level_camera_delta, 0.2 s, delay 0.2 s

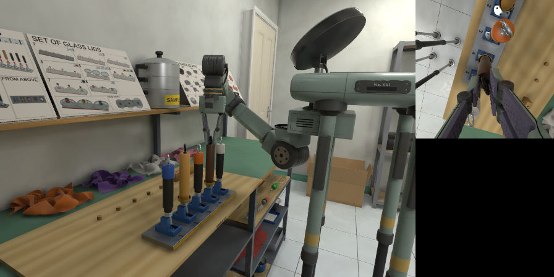R 17 170 857, 0 100 0, -99 0 16, 15. Base. Camera 427, 1 19 98, 100 -3 0

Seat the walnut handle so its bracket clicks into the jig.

R499494504500500499524 B500500500
